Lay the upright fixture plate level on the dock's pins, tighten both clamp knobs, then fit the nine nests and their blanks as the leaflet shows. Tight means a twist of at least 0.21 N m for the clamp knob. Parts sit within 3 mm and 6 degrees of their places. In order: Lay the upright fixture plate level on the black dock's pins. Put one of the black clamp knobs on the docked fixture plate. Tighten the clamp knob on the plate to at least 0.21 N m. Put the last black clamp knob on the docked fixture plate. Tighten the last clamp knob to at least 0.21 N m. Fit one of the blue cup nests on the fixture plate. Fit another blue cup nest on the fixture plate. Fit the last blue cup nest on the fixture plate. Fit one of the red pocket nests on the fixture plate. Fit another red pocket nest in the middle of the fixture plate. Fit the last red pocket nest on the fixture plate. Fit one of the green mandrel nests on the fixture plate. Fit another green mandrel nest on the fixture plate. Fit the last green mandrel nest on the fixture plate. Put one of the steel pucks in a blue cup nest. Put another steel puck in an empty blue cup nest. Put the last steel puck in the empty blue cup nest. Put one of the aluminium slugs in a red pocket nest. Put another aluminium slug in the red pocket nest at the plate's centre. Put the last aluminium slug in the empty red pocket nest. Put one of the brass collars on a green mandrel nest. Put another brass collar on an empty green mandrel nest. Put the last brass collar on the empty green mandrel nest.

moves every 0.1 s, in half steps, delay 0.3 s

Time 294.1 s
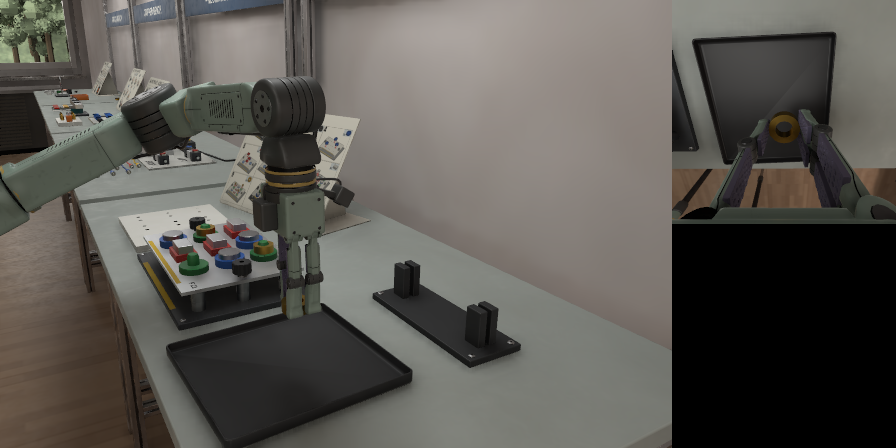C518 R485580423501600500548499412036e427531488

R433502583
R431502584
R433500583
R432502586
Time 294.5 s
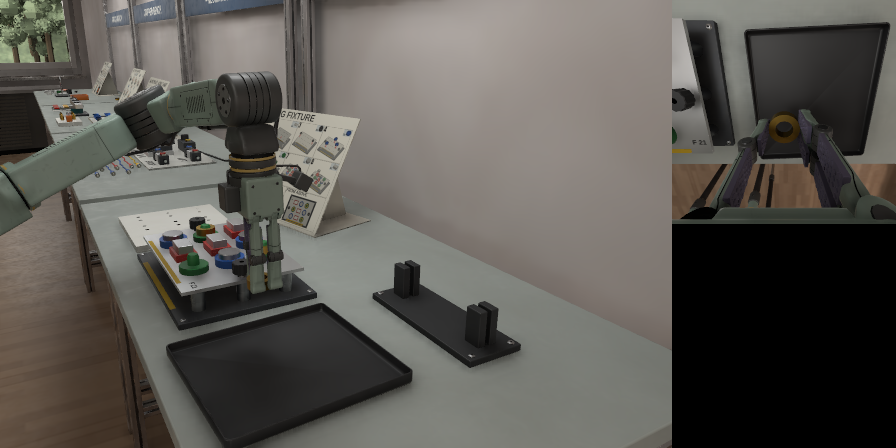C518 R469580443501600500548500412036e413533513

R431502584
R433500583
R432500586e404510554
R434502582e403510545
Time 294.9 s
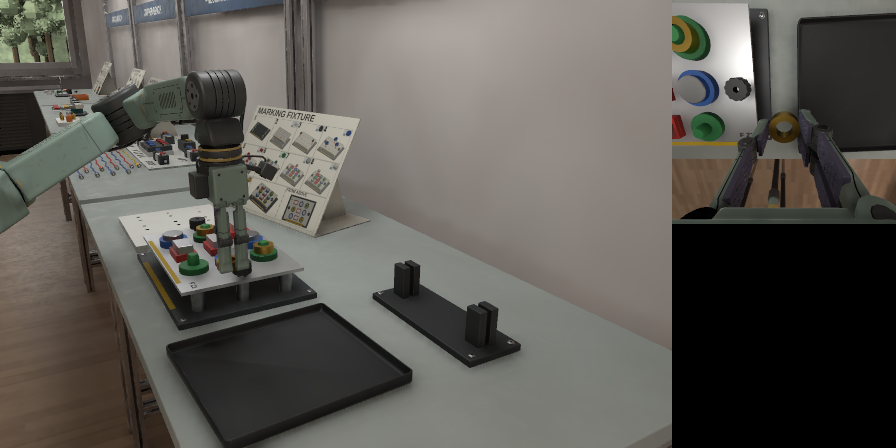C518 R457580459501600500548500412036e400534524

R438502576e409516539
R456510556
R475520533
R489516513
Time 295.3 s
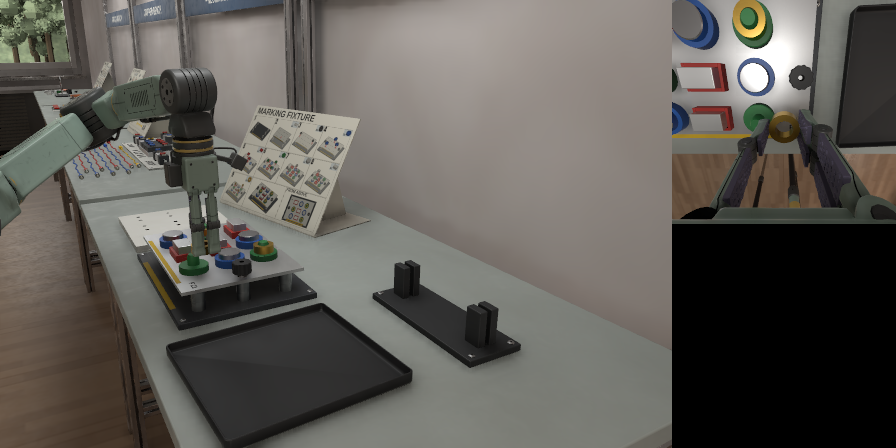C518 R442580477501600500548500412036e379536536

hold
R500500500
hold
hold
